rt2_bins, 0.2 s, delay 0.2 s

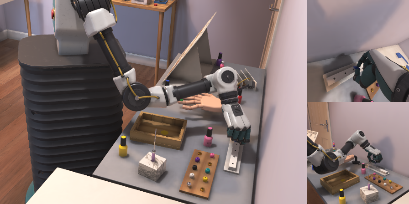R 472 -497 53, 0 -2 -100, 11 -99 3, 1, tips 18 34 106, 19 57 108, 6 44 65, -10 42 57, -22 41 52. Camera -132 -1349 761, 28 82 -50, 96 -28 7

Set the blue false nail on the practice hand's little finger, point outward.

0 129 152 139 128 128 186 255 128 128 128 128 128 128 128 128 128 128 128 128 128 128 128
